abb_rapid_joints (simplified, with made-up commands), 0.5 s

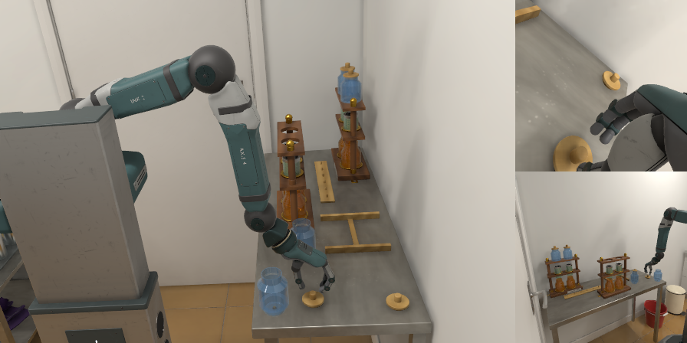R joints 99 65 110 -31 0, -5 -504 59, 0 0 -100, -16 -99 0, 34, tips 15 22 124, 24 71 125, 6 71 125. Torso joints 781. Base. Camera -968 -463 847, 90 6 -43, 3 -100 -9
MoveAbsJ [99.1,64.6,109.7,-31.0,0.1], v10, fine, tool0;
g_MoveTo 34.4;
Set_thumb [14.9,21.8,124.5];
Set_index [23.7,71.4,125.3];
Set_middle [6.1,71.0,125.2];
Set_torso [781.3];
Set_base [0.0,0.0,0.0];

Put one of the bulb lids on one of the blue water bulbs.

MoveAbsJ [98.9,68.5,107.4,-33.3,0.0], v50, fine, tool0;
g_MoveTo 34.7;
Set_thumb [14.9,21.5,124.6];
Set_index [23.6,71.6,125.2];
Set_middle [6.1,71.4,124.8];
